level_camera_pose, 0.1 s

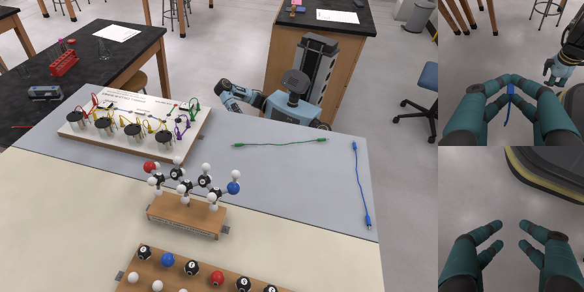R 193 1299 1250, 2 100 5, 93 0 -36, 25, tips 19 -20 131, 19 20 131, -19 20 131, -19 -21 131. L 253 1106 1051, -74 64 21, 28 0 96, 0, tips 19 5 131, 19 -6 131, -19 -10 131, -19 7 131. Base. Camera 1585, 1 70 71, 100 -2 0
R548825563502600505593500464025t500500500i500500500m500500500r500500500 L563776513426564521528500596000t500500500i500500500m500500500r500500500 B500500500

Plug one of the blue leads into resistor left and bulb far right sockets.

R548824563502600505593499464024r500499500 Lt500489495i500519490m500520490r500481490
